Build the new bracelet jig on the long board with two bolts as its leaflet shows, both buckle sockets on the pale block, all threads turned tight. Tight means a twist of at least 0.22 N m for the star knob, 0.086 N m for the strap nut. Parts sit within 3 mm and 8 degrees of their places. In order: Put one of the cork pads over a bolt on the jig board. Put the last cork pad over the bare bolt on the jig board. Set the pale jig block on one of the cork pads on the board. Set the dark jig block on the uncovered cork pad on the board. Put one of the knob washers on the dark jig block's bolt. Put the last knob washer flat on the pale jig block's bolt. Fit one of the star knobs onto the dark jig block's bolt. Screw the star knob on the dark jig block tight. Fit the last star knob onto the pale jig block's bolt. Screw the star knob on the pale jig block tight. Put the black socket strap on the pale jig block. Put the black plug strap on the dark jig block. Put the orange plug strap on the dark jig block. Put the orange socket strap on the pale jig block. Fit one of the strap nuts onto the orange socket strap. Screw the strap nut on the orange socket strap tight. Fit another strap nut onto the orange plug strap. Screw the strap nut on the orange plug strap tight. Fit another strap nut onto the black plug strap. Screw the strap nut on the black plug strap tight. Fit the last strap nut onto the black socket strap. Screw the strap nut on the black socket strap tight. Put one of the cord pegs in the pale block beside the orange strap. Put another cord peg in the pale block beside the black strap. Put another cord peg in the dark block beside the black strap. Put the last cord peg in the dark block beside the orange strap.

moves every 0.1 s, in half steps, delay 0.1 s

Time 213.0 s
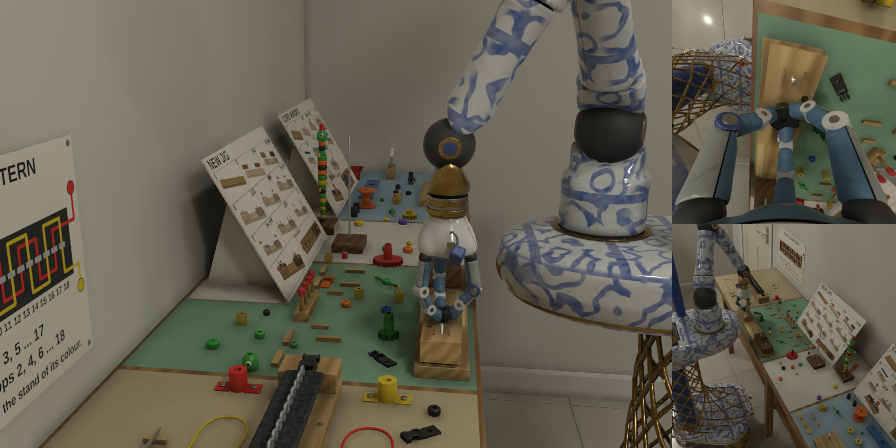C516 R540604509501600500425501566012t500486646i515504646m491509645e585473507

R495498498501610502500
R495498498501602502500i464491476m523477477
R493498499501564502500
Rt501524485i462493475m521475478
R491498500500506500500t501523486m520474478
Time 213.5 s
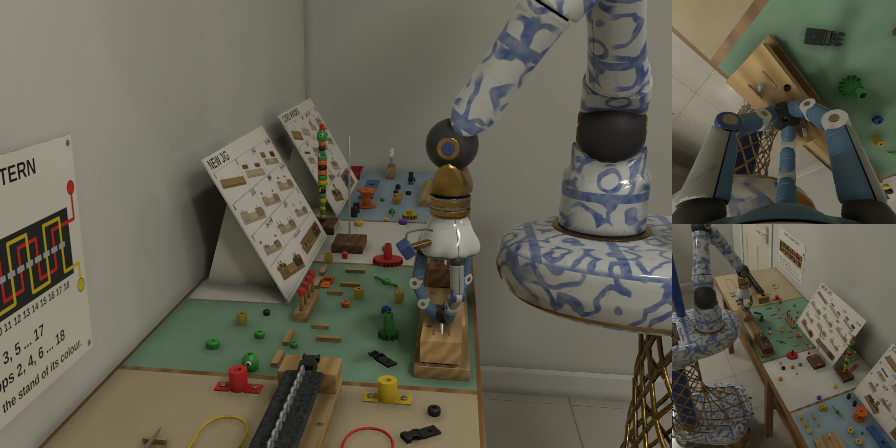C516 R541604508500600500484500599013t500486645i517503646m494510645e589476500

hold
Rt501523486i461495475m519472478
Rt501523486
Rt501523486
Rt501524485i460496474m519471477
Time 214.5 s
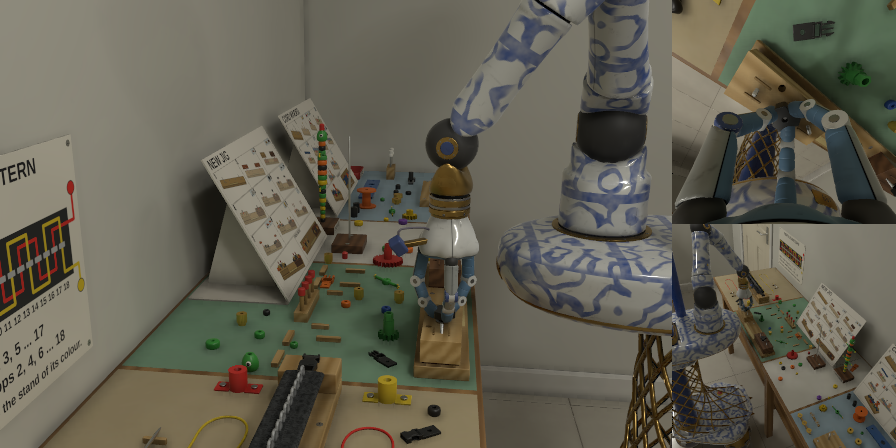C516 R541604508500600500516500599013t500486645i516503646m493510645e591478497

R492498502501596502500t502524485m517468476
R491498504500590500500t502523485i458499473m517467476
R491498504500558500500t502523485i457500473m516466475
Rt503523485i456501472m515464475
R493498508501510502500t503523486
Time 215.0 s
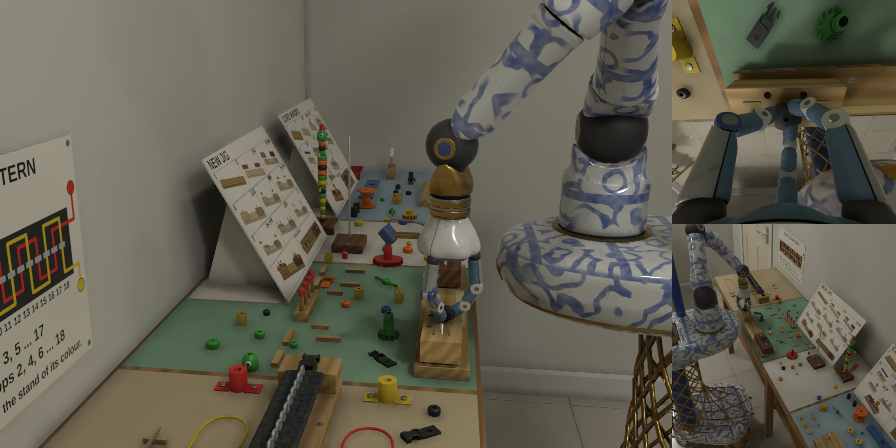C516 R541604507500600499567500574014t500486645i518502646m495512644e594482492

Rt503523486
R491496509500506500500i464488475m522478478
hold
hold
R491498509500496500500t500520488i467487478m520482481
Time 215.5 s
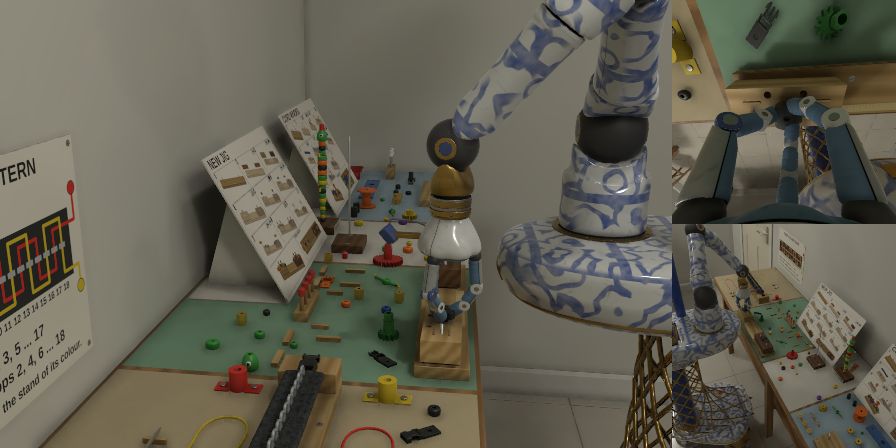C516 R541604507500600499568501573014t500487645i519500646m498513643e594482492

R489498510500486500500t500509495i480494489m508490492
R489496510501476502500t500495501i497503498m492499501
R491498509501468502500t500491502i504507500m485504503
R493498508500470500500t500490502i504507501m485504503
R495498504502474499500t500493501i503511501m486502502
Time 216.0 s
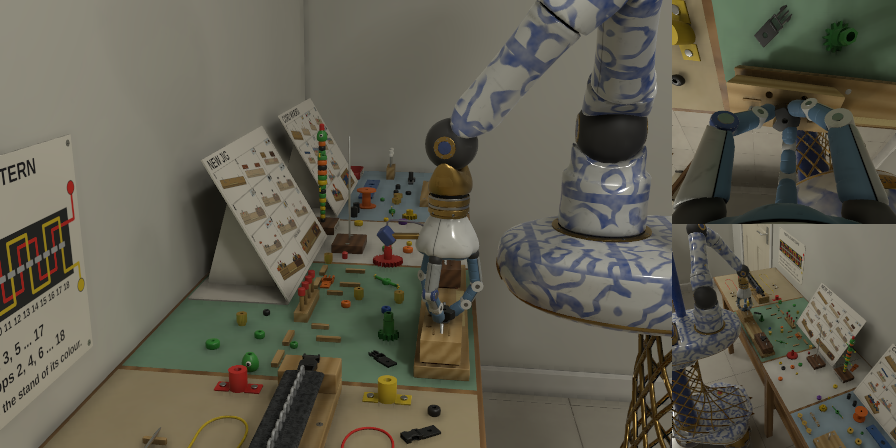C516 R540603508500600499550501587027t500478647i520506646m486515646e592480495

R499500503t500496500i500506501m492497501
R501500502500494500500t500499500i499503500m498496500
Rt500502500
R500500500500500500500
R502500499
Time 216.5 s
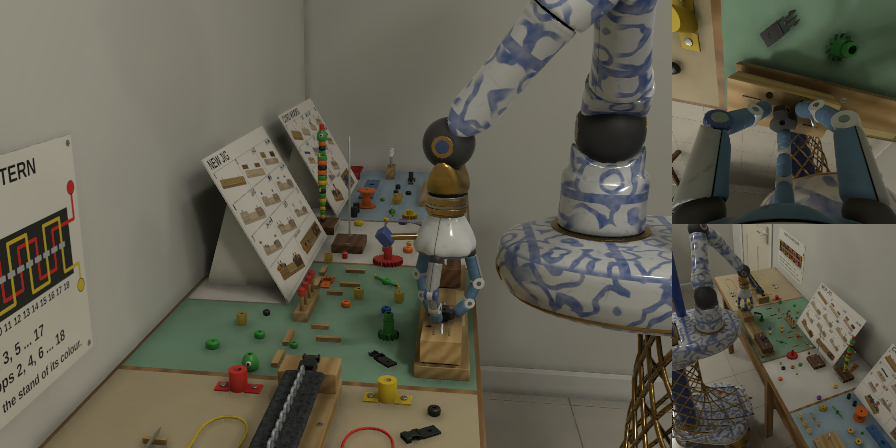C516 R539603509500600500544501590032t500476647i520512647m480512647e592479495

hold
hold
hold
R500482500
R500466500
R501464502e524486508
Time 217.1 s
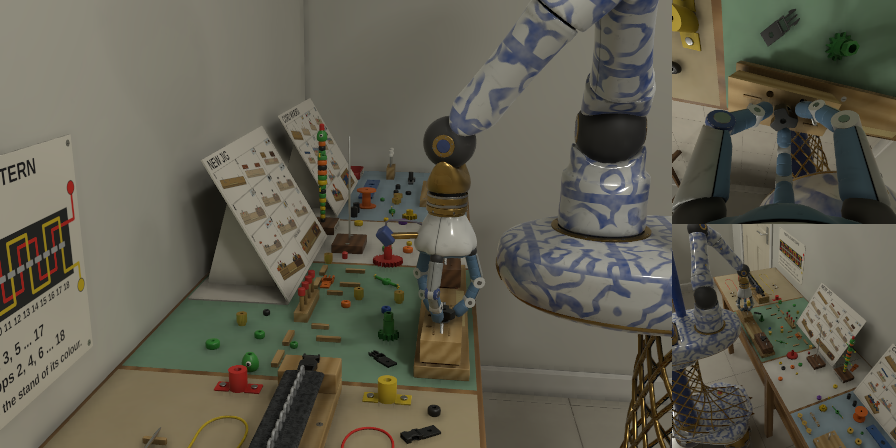C516 R540601508500600500544501590031t500477647i520512647m480512647e594477497

R499470503
R500482500
hold
hold
hold
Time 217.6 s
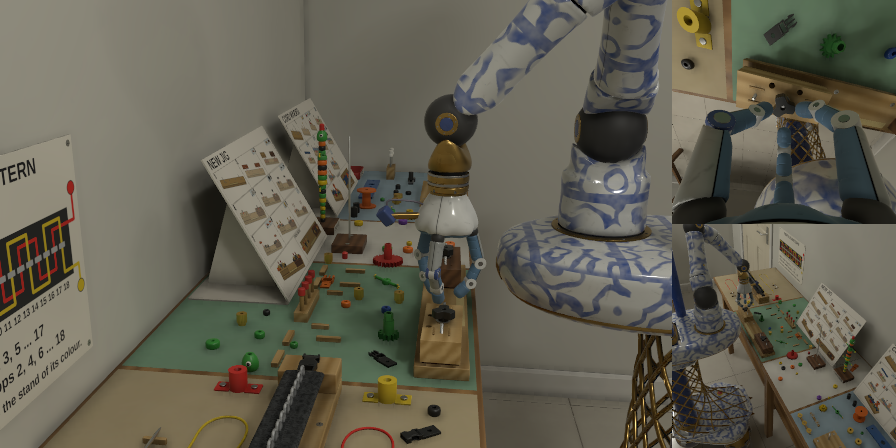C516 R540596509500600500544501590031t500477647i520512647m480512647e597476498

Rt500497501i502501501m498501501
Rt500483504i514508504m486508504
Rt500463505i533519505m467519505
Rt500453500i541523500m459524500
R500498500t500461496i538522496m462522496
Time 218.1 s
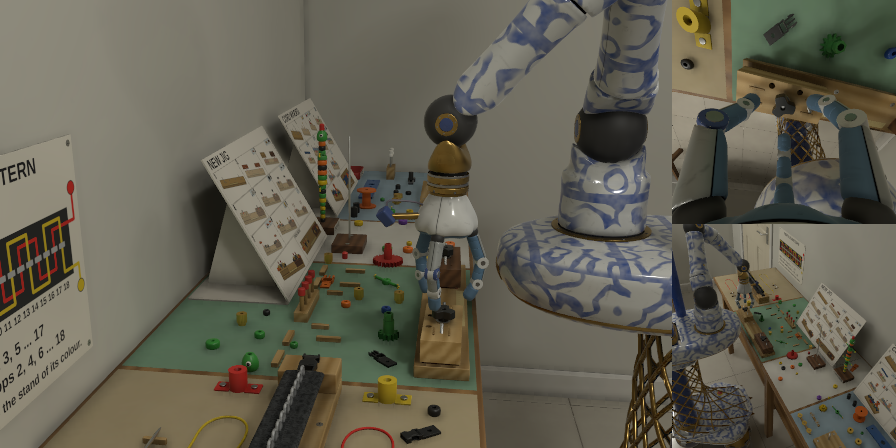C516 R540596509500600500544500590095t500443652i547528652m453528652e597476497

Rt500476495
Rt500487496
Rt500493498
hold
R498500492500494500500t500512500i496498499m504498499
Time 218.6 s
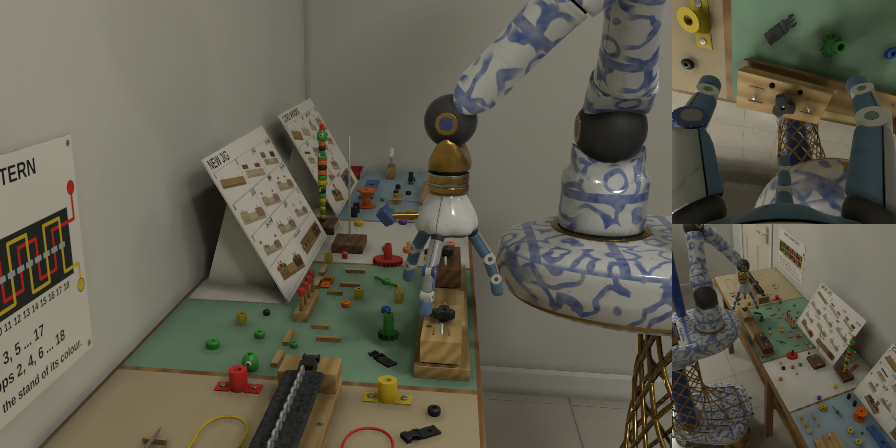C516 R540595509500600500544500590142t500416646i571541647m430541647e597476498

R492502475500480500500t500515500i491495499m509495499
R487504453500466500500i491494500m509494500
R484504434499454503500t500508500i491494500m509494500
R481504423499444503500t500505500i490494500m510494500
R479504419499440503500t500505500i491495500m510495500
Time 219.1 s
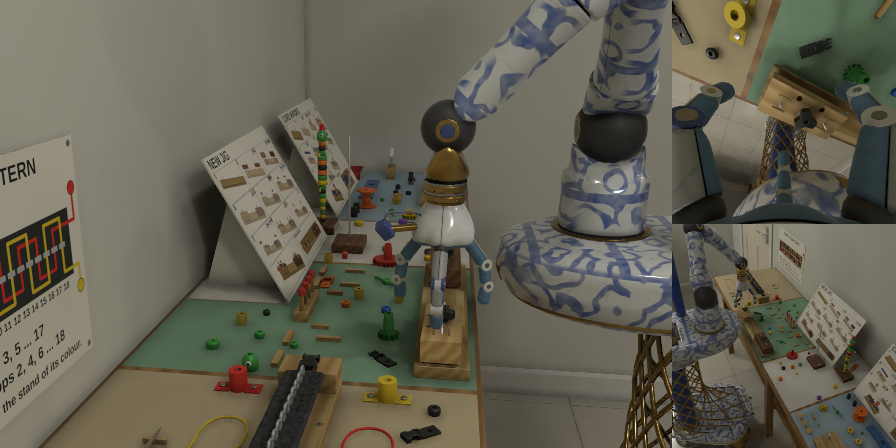C516 R536596494499600500509500600116t500434647i558533647m443533647e597479494

R480504421497438504500t500505500i491495500m510495500
R482504431497438504500t500506500i490495500m510494500e491516486
R484504443499438503500t500507500i490495500m510494500
R486506458499438503500t500508500i490494500m510494500
R489506472499438503500t500508500i490494497m510494496
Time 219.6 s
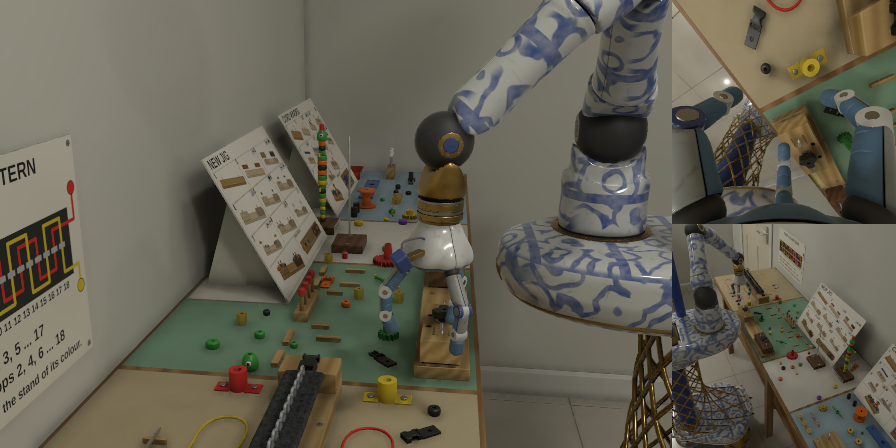C516 R531598477497600499451500587088t500444647i543525647m457525647e593483491

R490504478499440503500t500508500i490494493m510494492
R491504480502440504500t500508500i490494489m510494488
R491506482502438504500t500509498i489494488m510494489
R491506480501438502500t500511493i490494492m510494493
R491506480501438502500t500512489i490494496m509495497
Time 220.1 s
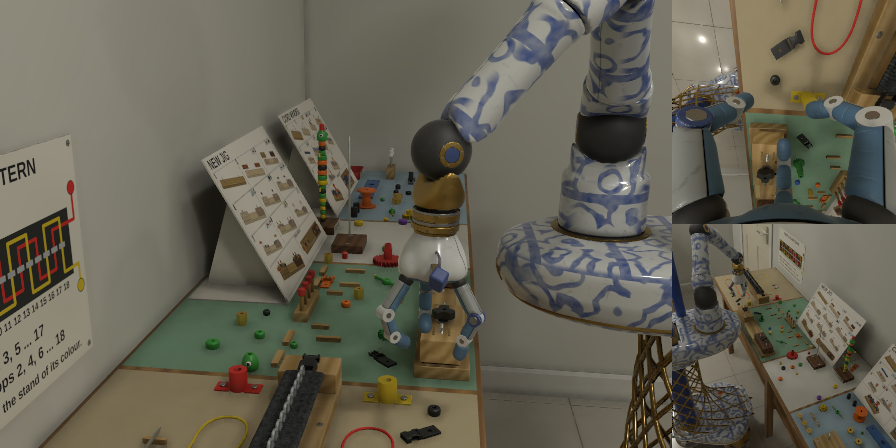C516 R528600471496600498410497544053t500458644i527516634m474515633e588483493

R491506480502440504500t500512488m505497499
R492504479502440504500t500511492m504498500e488506499
R492504479501438502500t500508496
R491506480504438503500t500506499
R489506481504440503500t500505500
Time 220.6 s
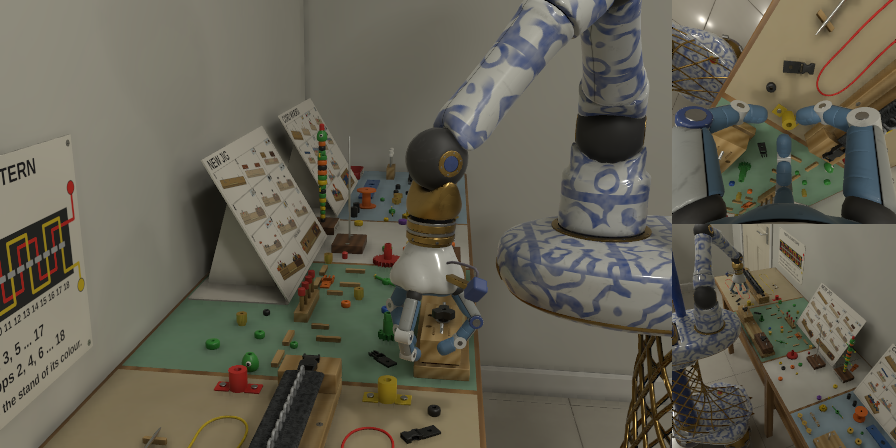C516 R526601465494600498401494486033t500473632i520512632m480512633e584484493

R491504480502440504500t500495502i497498498m503498498
R492504479502438504500t500502500i500500501m500500499
R492506479504438503500i500500501m499500500
R491506480504440503500i501501501m499501501
R491506480504440503500
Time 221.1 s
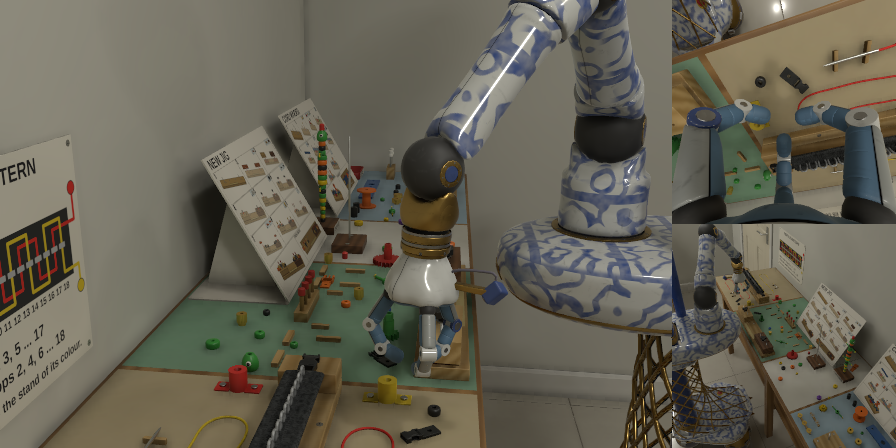C516 R523603459493600497426493433030t500476633i519511633m480511632e578486494

R491506480504438503500
R491504480502440504500e485508501
R491506482502442504500
R493508481504442503500
R492516484504452503500
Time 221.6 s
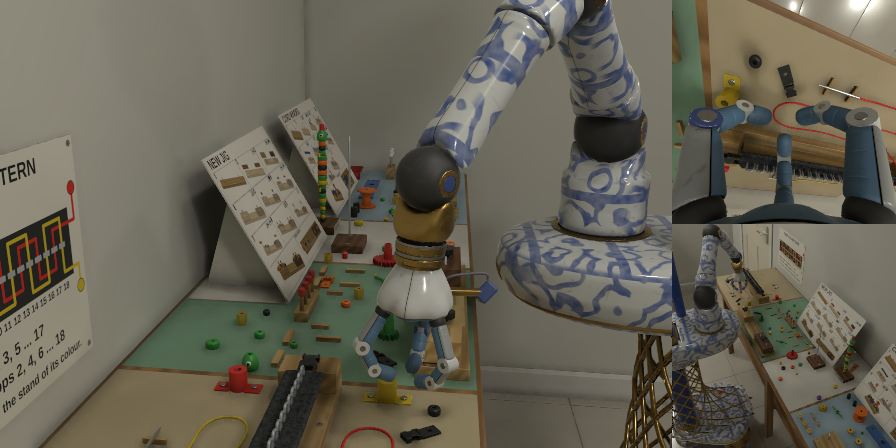C516 R520605454492600496476495403030t500477633i520512633m480512633e573489495

R496534491501472502500
R498540496500488500500
R500530500500496500500
R500518500
R500508500
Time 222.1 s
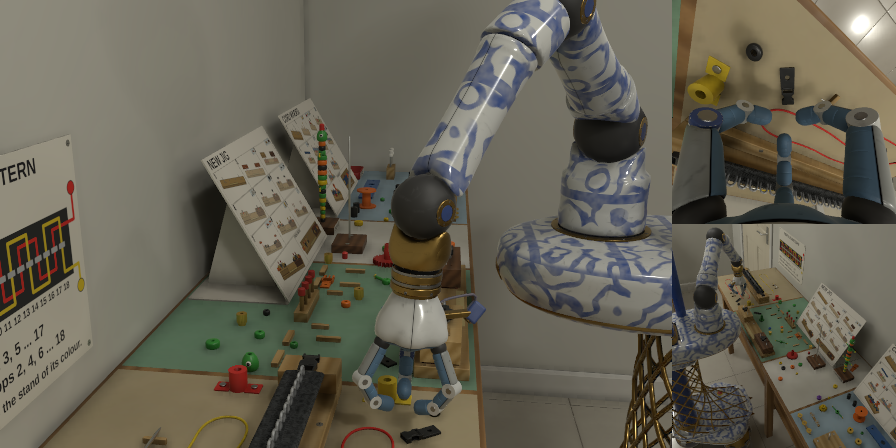C516 R520613453492600496490496401030t500477633i520512633m480512633e569494493

hold
hold
hold
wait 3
R506518499500496500500
R510536497500492500500
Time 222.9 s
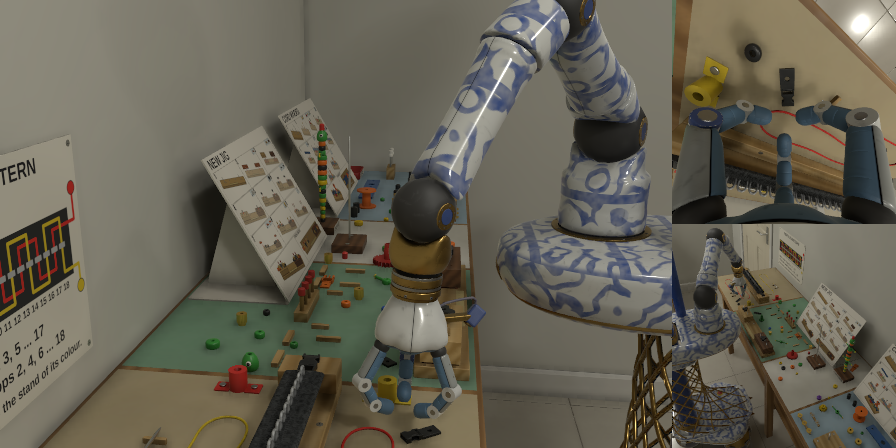C516 R520615452492600496491495401030t500477633i520512633m480512633e569495492

R507536497
R504528498501498502500
R502520499
R502516499
R500510500
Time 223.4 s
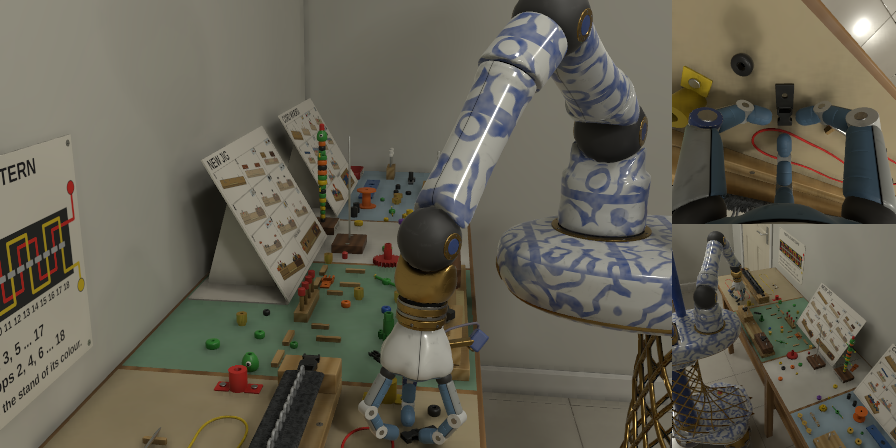C516 R521623452492600497494496400030t500477633i520512633m480512633e568500490

hold
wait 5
Rt500505500i496497500m504497500
hold
Ri496497500m504497500
Rt500504500i495497500m505497500
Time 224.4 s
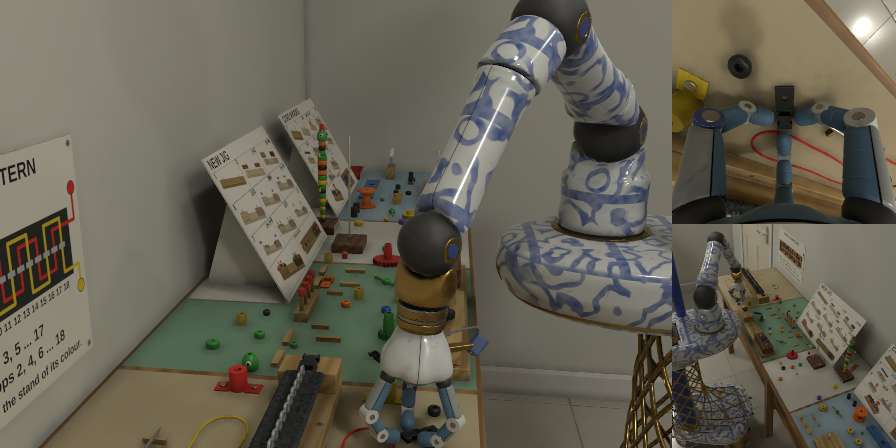C516 R521623452492600497494496400022t500481633i517509633m483510633e567500490

Ri495498500m505498500
Rt500501500i498499500m505498500
Rt500498500i501500500m505497500
Rt500502498i496497497m503498498
Rt500507496i491494494m506496494
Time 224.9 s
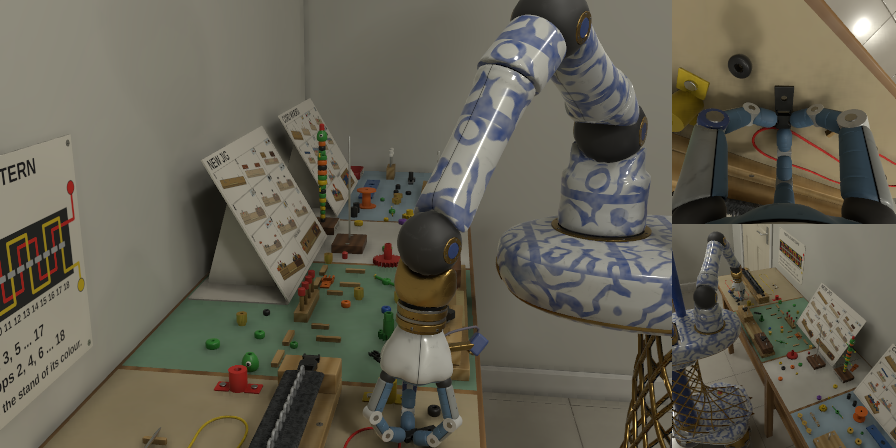C516 R521623452492600497494496400015t500482633i514508633m490506633e567500490

Rt500510494i487492490m510494491
Rt500506498i493496496m505497496
Rt500505497i493496495
hold
Rt500505497i493495495m505497496
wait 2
R500484500
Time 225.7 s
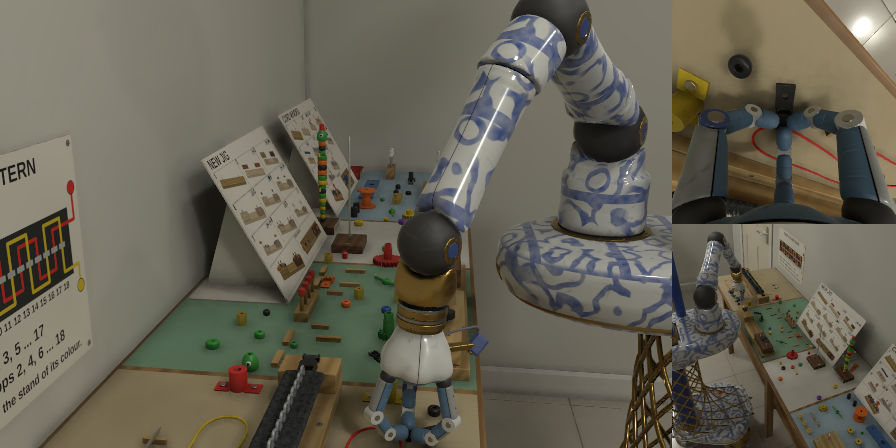C516 R521623452492600497494496400009t500485632i510507631m492505630e567500490

R500466500
R501446502
R503434510499506498500
R510442540498532496500i492495495m506497496e527452525
R518458569497558495500t500507496i491495494m507496495
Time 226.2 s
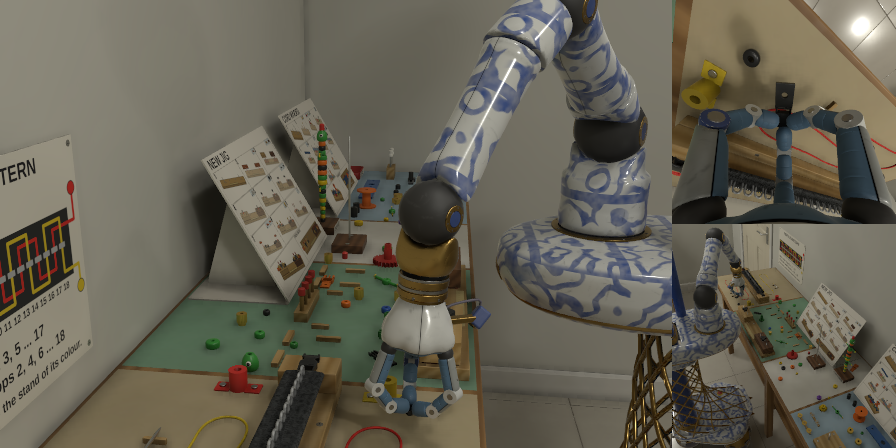C516 R522610454492600496488495401009t500485632i510506631m492505630e572490495

R522470583497570495500t500508495i490494492m508495493
R523480589497574495500m509495493
R523484589497574495500
R523484591499576494500
R523484589501574493500
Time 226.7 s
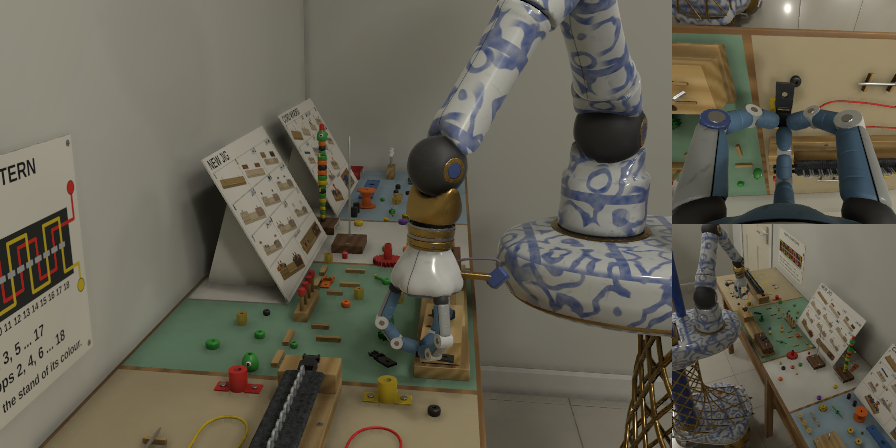C516 R528603477494600497429493430008t500485632i510506632m492505630e579478504

R523484589500576496500
R523484589500574496500e524474522
R524484588502574495500
R524488588502576495500
R524490588501574497500
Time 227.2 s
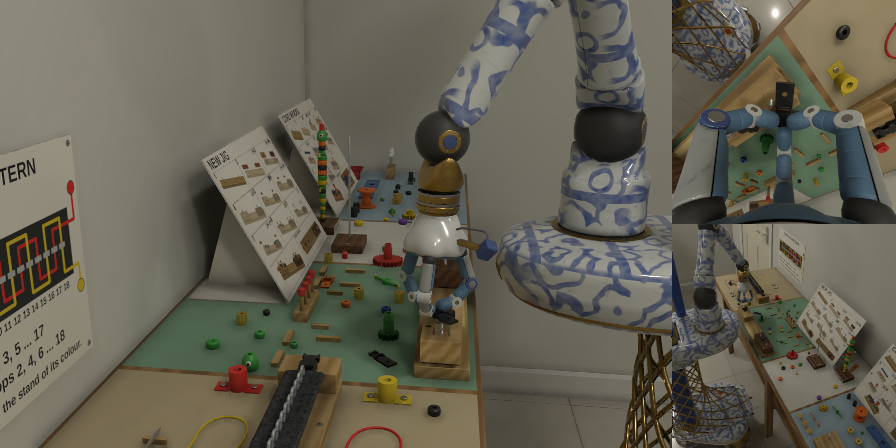C516 R535599502497600499400497496008t500485632i510506632m492505630e585470512

R526490587501574497500
R527492585503574496500
R521498572503562496500
R517502558504550498500
R510512535502530499500
